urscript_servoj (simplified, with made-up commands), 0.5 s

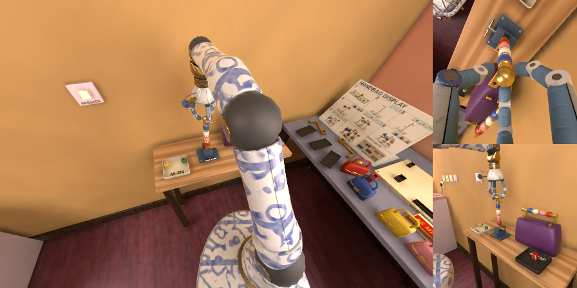R joints -33 26 -18 70 8 84 -4, 528 190 254, 1 1 -100, 94 35 1, 32, tips 0 -24 147, 21 12 147, -21 12 147. Torso joints 453. Camera 18 150 675, 66 -1 -76, -1 -100 0
servoj([-0.5819, 0.4576, -0.3072, 1.2270, 0.1414, 1.4683, -0.0660])
rq_move(198)
set_thumb([0.000, -0.024, 0.147])
set_index([0.021, 0.012, 0.147])
set_middle([-0.021, 0.012, 0.147])
set_torso([0.453])

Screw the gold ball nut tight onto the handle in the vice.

servoj([-0.4493, 0.4431, -0.0988, 1.2300, 0.0474, 1.4592, -1.0599])
rq_move(199)
